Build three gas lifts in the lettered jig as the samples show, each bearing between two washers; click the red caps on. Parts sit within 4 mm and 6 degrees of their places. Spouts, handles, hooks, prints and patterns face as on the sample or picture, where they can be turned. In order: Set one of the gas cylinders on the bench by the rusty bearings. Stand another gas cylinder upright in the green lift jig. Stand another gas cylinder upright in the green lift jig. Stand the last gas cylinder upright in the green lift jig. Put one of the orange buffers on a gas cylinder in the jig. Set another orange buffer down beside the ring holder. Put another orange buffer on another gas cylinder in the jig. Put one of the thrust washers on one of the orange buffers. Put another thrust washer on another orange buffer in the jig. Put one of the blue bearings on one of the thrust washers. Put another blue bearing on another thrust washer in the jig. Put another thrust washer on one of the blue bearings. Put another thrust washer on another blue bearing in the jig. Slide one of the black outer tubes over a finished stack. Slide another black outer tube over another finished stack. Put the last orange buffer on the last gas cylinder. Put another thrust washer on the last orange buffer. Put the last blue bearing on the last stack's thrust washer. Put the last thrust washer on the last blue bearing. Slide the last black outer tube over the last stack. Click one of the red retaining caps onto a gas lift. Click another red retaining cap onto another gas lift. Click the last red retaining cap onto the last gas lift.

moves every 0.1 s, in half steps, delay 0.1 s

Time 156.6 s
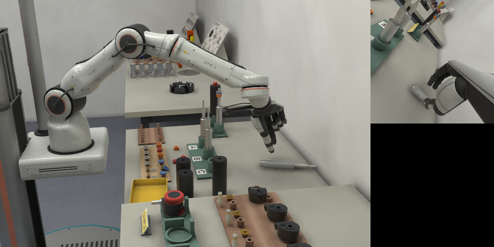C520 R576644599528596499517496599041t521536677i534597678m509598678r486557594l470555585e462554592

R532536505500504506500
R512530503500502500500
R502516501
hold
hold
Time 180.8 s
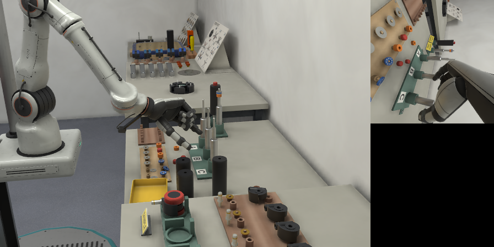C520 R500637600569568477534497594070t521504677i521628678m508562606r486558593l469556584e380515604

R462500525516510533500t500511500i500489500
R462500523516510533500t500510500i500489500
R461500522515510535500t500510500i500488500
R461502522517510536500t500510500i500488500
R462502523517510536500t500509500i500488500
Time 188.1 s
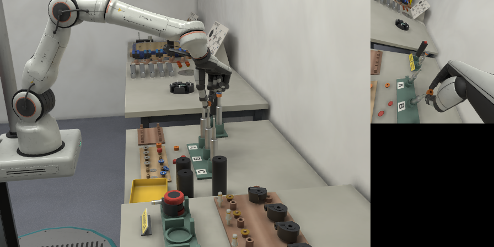C520 R518609619500600500556500583006t521547676i522584678m509565589r485560580l469560572e405524603

R498506499
R498506499
hold
R498502499
R498502499
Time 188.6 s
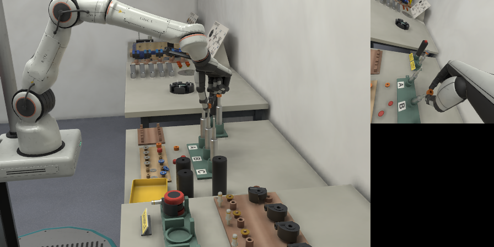C520 R518611619500600500556500583006t521547676i522584678m509565589r485560580l469560572e405524603

R498502499
R498502499
R498504499
R498506499
R498508499
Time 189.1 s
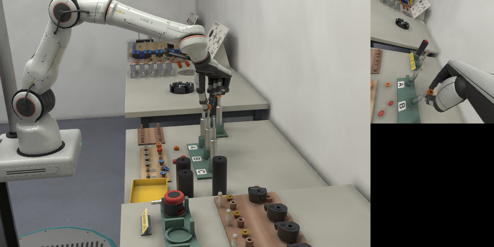C520 R518612619500600500556500583006t521547676i522584678m509565589r485560580l469560572e405524603

R498508499
R498510499
R498510499
R498510499
R498508499
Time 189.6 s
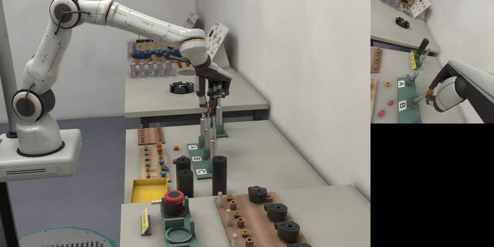C520 R518615619500600500556500583006t521547676i522584678m509565589r485560580l469560572e406524603

R498508499501500498500
R498508499
R498508499
R498508499
R498510499
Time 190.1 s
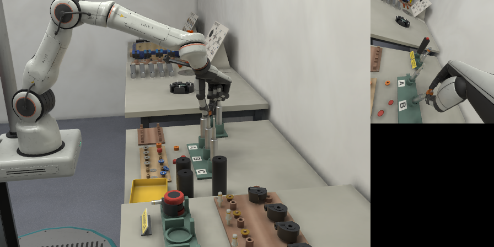C520 R518618619500600500556500583006t521547676i522584678m509565589r485560580l469560572e406525603

R498510499
R498506499
hold
hold
Rt501508499i501492498
R498496499t500503499i500497499
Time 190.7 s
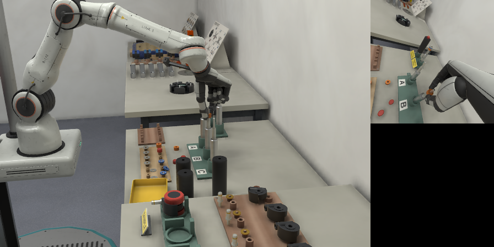C520 R518620619500600500556500583006t521547676i522584678m509565589r485560580l469560572e407525603

Rt500499500i500501500
R498494499t500499500i500501500
R498492499t500498500i500502500
R500486500t500498500i499502500
R498466499t500494500i499507500m500499502r500499502l500499502
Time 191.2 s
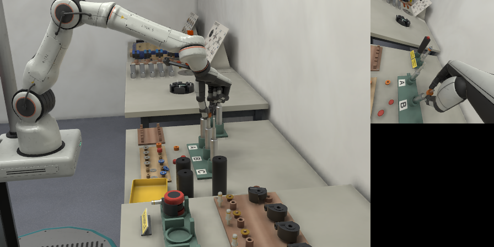C520 R518619619500600500556500583010t521545676i522587678m509565589r485560580l469560572e406525603

R493448504t500491500i499510500m500501505r501496504
R474454518t500493500m500499507r500498508l501497507
R453476535m499498511r500499506l502496506
R435514548r500500504l501498507
R427544554t500499500m499501505r500500503l501499505
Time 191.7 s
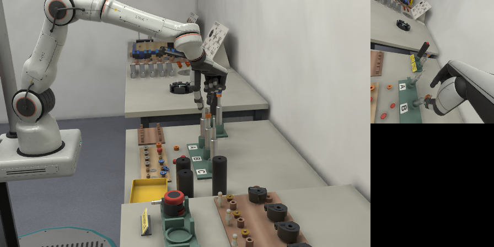C520 R512610624501600500556499583022t521537676i521598678m509562599r486558587l470556579e396520606

R432570549m500500503r500500503l500501504
R440580543m500500503r500500503l501500503
R446586539m500500503r500500503
R448586537m500500503r500500503
R451586534
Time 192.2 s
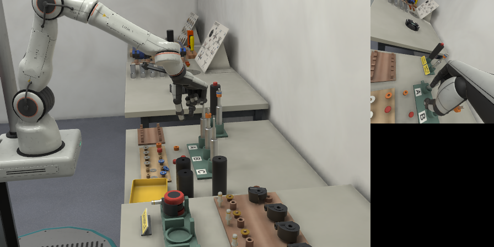C520 R495631637500600500556500583023t521536676i521598678m509562604r486557592l470555584e390517609

R459582528
R472564517
R488544507
R498520499
hold
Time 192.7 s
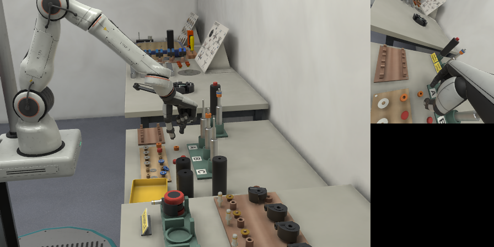C520 R488649642500600500556500583023t521536676i521598678m509562605r486557593l470555584e394519610

hold
R498496499
hold
hold
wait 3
R496510505
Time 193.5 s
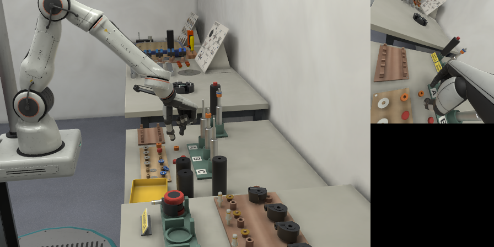C520 R488649642500600500556500583023t521536676i521598678m509562605r486557593l470555584e394519610

R495526509
R494542513
R492550512
R495542509500500500500
R498528501
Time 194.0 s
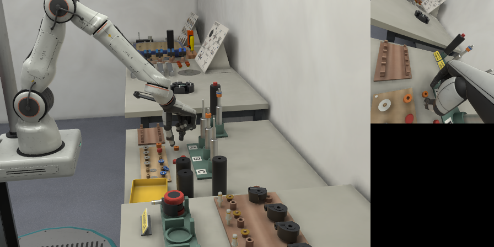C520 R487658645500600500556501583023t521536676i521598678m509562605r486557593l470555584e401522611

R498512499
hold
hold
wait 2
R501500498
R501502498
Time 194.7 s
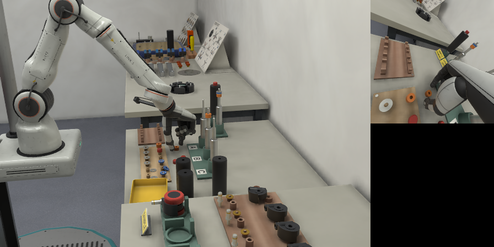C520 R487661645500600500556500583023t521536676i521598678m509562605r486557593l470555584e402522611

R498504499
R498502499
R498502499
hold
R498502499
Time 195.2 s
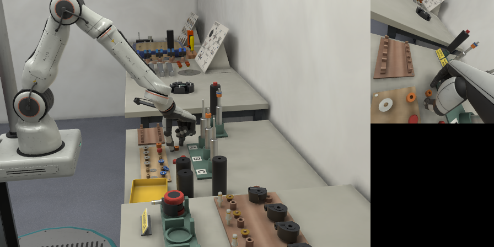C520 R487662645500600500556500583023t521536676i521598678m509562605r486557593l470555584e403523611

R498502499
R498502499
R498498499
hold
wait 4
R501498498
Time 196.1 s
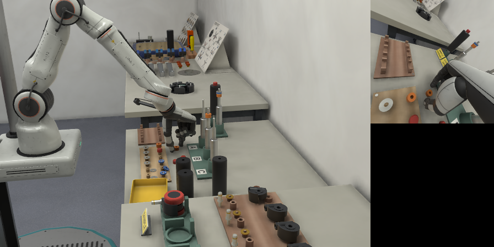C520 R487663645500600500556500583023t521536676i521598678m509562605r486557593l470555584e403523611

R501498498500498500500
hold
hold
Rt501502501i500496500
Rt500508500i500491500
Rt501512500i501487500
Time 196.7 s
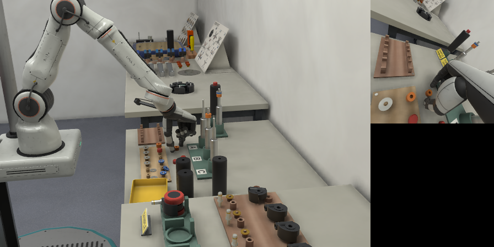C520 R487662645500600500555500583019t521538677i521595678m509562605r486557593l470555584e403523611

Rt500512500i501487500
Rt500502500i500496499
Rt500505498i501494497m500500497r500500498l500500498
Rt501509496i502490496m500499495r500500496l501500496
Rt501511496m500499495r500500496
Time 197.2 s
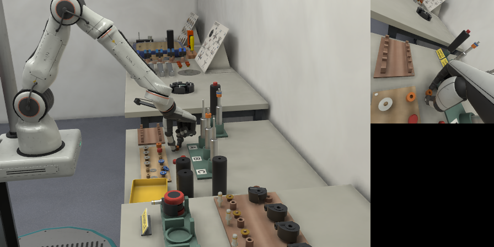C520 R487663645500600500555500583006t522546676i523584677m509562603r486557591l470556583e403523611

Rt501510497m500500495r500500496l501501496
Rm500500495r500500496l501501496
Rr500501496
Rm500500496r500501496l500501497
Rt501509498m500500496r500501496l500501497
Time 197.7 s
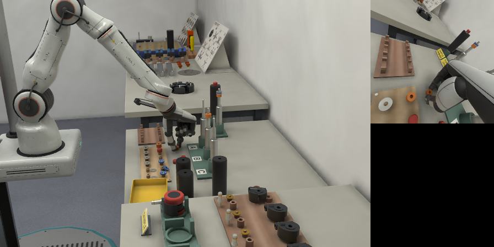C520 R487663645500600500555500583005t522547676i523585678m509562596r486558585l470557577e403523611

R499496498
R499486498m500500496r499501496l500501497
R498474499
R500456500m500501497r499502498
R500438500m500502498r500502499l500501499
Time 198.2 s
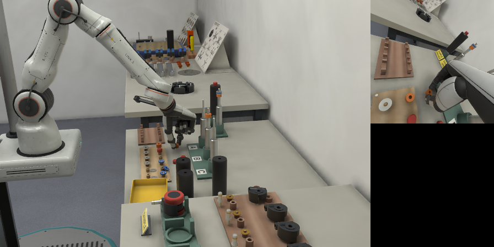C520 R487657645500600500555500583005t522547676i523585678m509562591r486559580l469558573e400521611

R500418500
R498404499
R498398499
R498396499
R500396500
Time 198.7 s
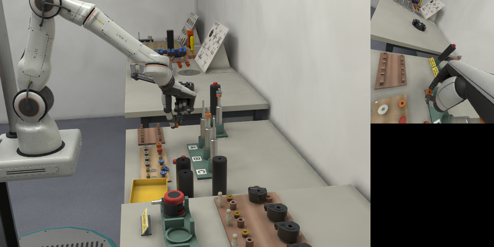C520 R487632645501600500555500583006t522547676i523585678m509564590r486560580l469559573e384516610

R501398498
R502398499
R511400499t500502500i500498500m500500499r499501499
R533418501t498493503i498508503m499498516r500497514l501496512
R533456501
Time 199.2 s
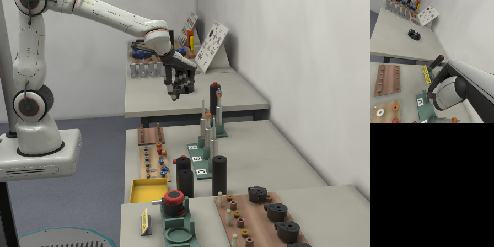C520 R491606645501600500555500583000t522554675i524577676m509563592r486559582l469558575e377514610

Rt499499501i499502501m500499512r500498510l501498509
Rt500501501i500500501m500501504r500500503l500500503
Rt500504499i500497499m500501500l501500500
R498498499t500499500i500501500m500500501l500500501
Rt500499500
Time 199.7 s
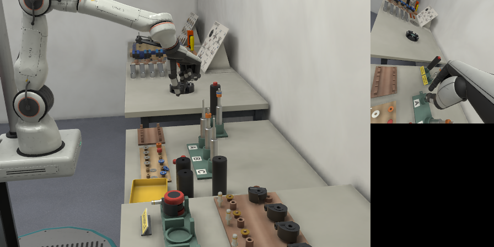C520 R493605645500600500555500583000t521553676i523581677m509562605r486557593l470555584e379515610

Rt500493501i499507501
Rt500488501i498512501
Rt500485500i499515500
hold
hold
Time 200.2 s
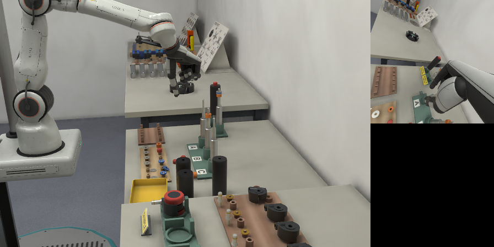C520 R493605645500600500555500583020t521537677i522596678m509562606r486557593l469556585e379515610

hold
hold
hold
hold
hold
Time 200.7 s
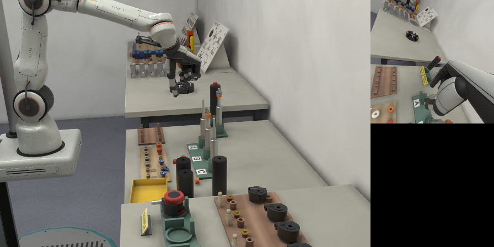C520 R493605645500600500555500583023t521536676i522597678m509562606r486557593l469556585e379515610

hold
hold
hold
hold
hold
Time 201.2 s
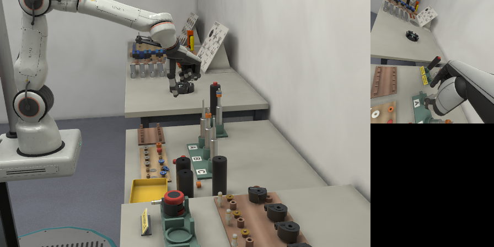C520 R493605645500600500555500583023t521536676i522597678m509562606r486557593l469556585e379515610

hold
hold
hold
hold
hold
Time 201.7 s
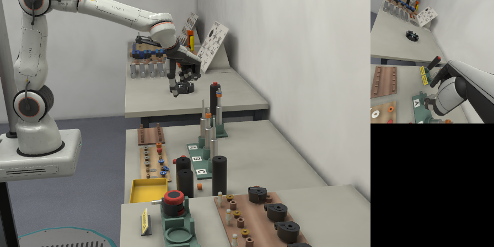C520 R493605645500600500555500583023t521536676i522597678m509562606r486557593l469556585e379515610

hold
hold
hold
R491512495
R481528495
R467546491
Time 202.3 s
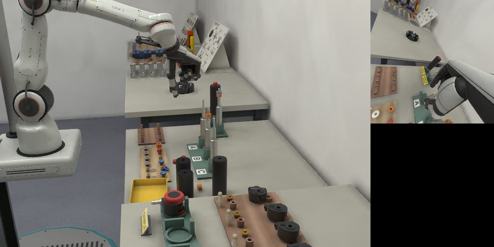C520 R491607645500600500555500583023t521536676i522597678m509562606r486557593l469556585e378514610

R458560488
R452572486
R450578486
R448580485
R448580485
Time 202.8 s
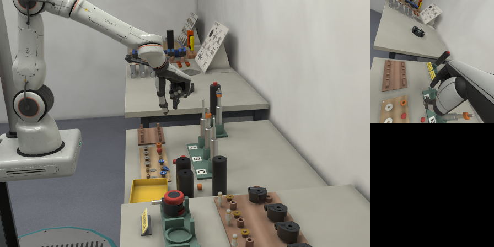C520 R480625642500600500555500583023t521536676i522597678m509562606r486557593l469556585e374514609

R454576487500502500500
R463568490
R479552494
R490538497
R498518499
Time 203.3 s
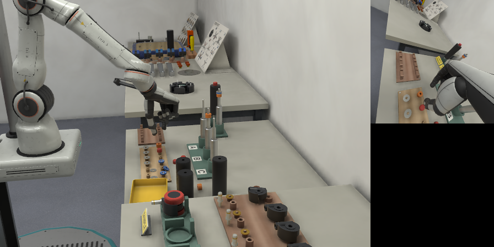C520 R470644639500600500556500583023t521536676i522597678m509562606r486557593l469556585e377514609

hold
hold
hold
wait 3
R496512505
R494528513
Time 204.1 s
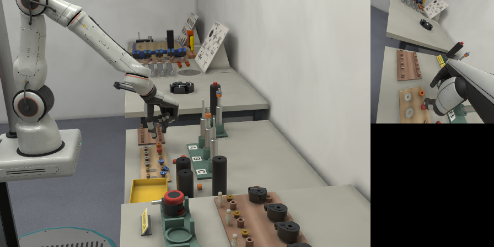C520 R470645640500600500556500583023t521536676i522597678m509562606r486557593l469556585e378514609

R494546515
R495554511
R496548505
R498534501
R498516499
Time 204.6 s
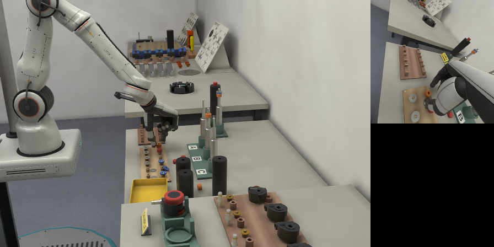C520 R469657642499600500556501583023t521536676i522597678m509562606r486557593l469556585e387517610

R500504500
hold
hold
Rt500503500i499499500
Rt500508500i499493500
Rt500512500i500489500
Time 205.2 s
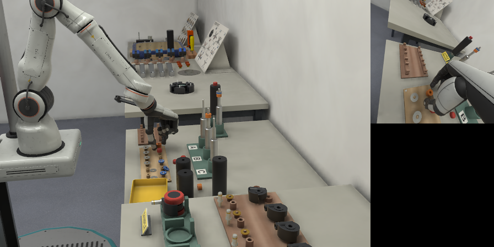C520 R469659643500600500556500583021t521537676i521597678m509562606r486557593l469556585e388517610

Rt500511500i501489500
Rt500499500i500498500
Rt500502499i500497499m500500498r500500499l501500499
Rt501507498i501494498m500499495r500500496l501501496
Rt501512497i502489497m500499495
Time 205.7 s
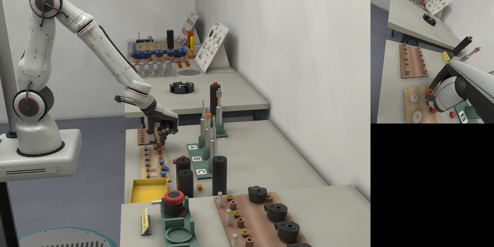C520 R469659643500600500556500583008t521545676i522586677m509562605r486557593l470556584e388517610

Rm500500495r500500496l501501496
Rm500500495r500500496l501501497
Rr500500496l501501497
Rm500500496r500501496l500501497
Rm500500496r500501496l500500497
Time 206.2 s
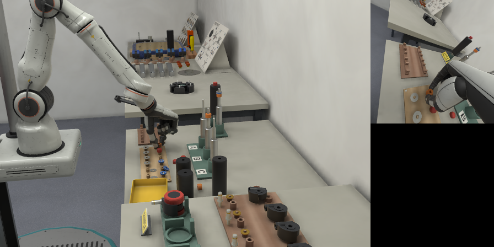C520 R469659643500600500556500583005t521548676i523585677m509561597r486557586l470557578e388517610

R498498499m500500496r500501496l500501497
R498486499m500500496r499501496l500501497
R501472498
R504452493m500501497r499502498l500501498
R513436485
